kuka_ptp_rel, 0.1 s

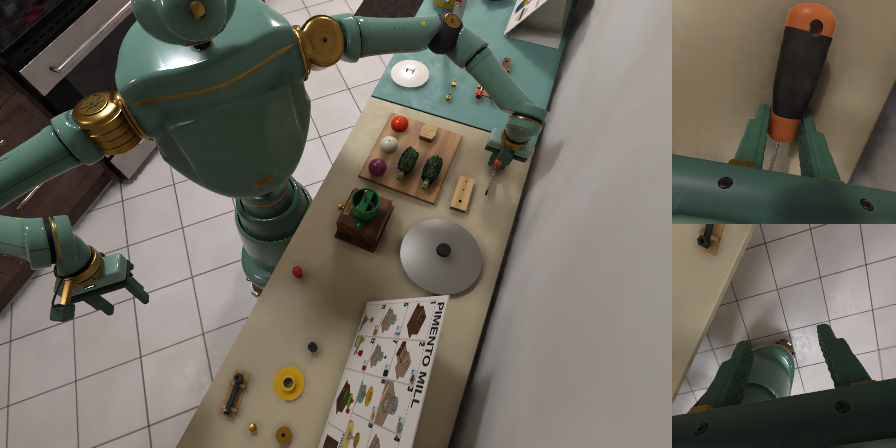R joints 101 80 -80 130 -129 114 20, 392 -350 238, 23 -3 -97, -14 -99 0, 60. L joints 51 81 -62 70 -121 89 91, 371 644 25, -7 6 -100, 78 62 -2, 26. Torso joints 341. Base. Camera 750 -17 940, -41 15 -90, 44 90 -5

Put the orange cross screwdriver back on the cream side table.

L: PTP_REL {A1 -0.47, A2 -0.20, A3 -0.07, A4 -0.15, A5 0.29, A6 -0.71, A7 0.32}
L: GRIP(0.2)
